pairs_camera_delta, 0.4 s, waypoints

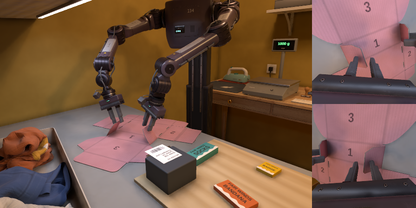R -185 83 1047, 31 95 4, -89 28 37, 30. L -39 99 976, -29 85 43, -60 -51 61, 30. Base. Camera 442, -4 -96 -29

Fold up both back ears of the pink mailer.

R: position x=+24 y=+35 z=-2 rotation rx=-0.5 ry=+0.0 rz=-0.4 grip=-1 | L: position x=-23 y=+32 z=+20 rotation rx=+0.0 ry=-0.2 rz=+0.3 | base forward=+0 left=+0 turn_left=+0.0
